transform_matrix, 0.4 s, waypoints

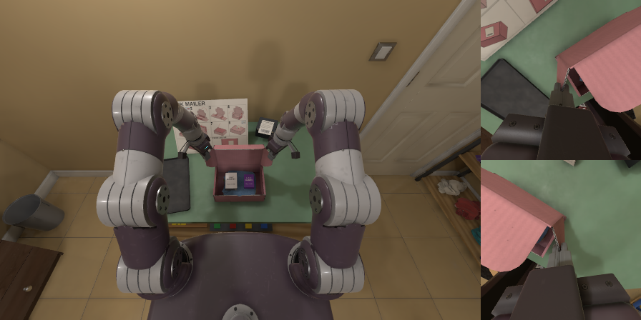R 503 -141 953, 7 15 -99, 67 -74 -7, 4. L 500 153 954, 6 -15 -99, -66 -75 7, 4. Base. Head 0 54. Camera 15 1 1608, 58 0 -81, 0 -100 0
right matrix: 0.742 0.667 0.069 0.503 0.653 -0.742 0.152 -0.141 0.152 -0.068 -0.986 0.953; gripper: 0.004
left matrix: 0.751 -0.657 0.064 0.500 -0.644 -0.750 -0.148 0.153 0.145 0.070 -0.987 0.954; gripper: 0.004
base: 0.000 0.000 0.000
head: 0.000 0.950

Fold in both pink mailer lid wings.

right matrix: 0.891 0.449 0.072 0.487 0.408 -0.860 0.306 -0.127 0.199 -0.244 -0.949 0.950; gripper: 0.006
left matrix: 0.897 -0.435 0.078 0.485 -0.394 -0.868 -0.302 0.139 0.199 0.240 -0.950 0.950; gripper: 0.006
